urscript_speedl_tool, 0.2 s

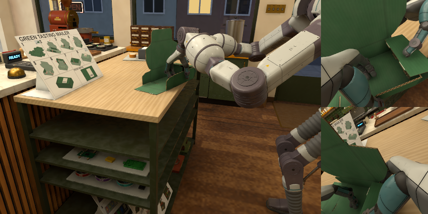R 107 308 1414, -23 55 -81, -90 19 39, 84, tips 24 5 153, 29 110 155, 6 109 155. L 113 349 1279, 29 95 10, 82 -19 -55, 61, tips 21 -16 153, 30 -98 154, 6 -99 152. Base. Camera 1240, 0 39 92, 100 -1 0

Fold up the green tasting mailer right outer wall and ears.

speedl(in_tool([0.000, 0.000, 0.000, 0.00, 0.00, 0.00]), a=5) # right
rq_move(106) # right
set_thumb([-0.016, 0.008, 0.001]) # right
set_index([0.000, 0.000, 0.000]) # right
set_middle([-0.002, 0.005, 0.001]) # right
speedl(in_tool([0.000, 0.000, 0.000, 0.00, 0.00, 0.00]), a=5) # left
rq_move(132) # left
set_thumb([0.000, -0.006, 0.001]) # left
set_index([0.000, 0.000, 0.000]) # left
set_middle([0.000, 0.000, 0.000]) # left
set_base([0.000, 0.000, 0.00])
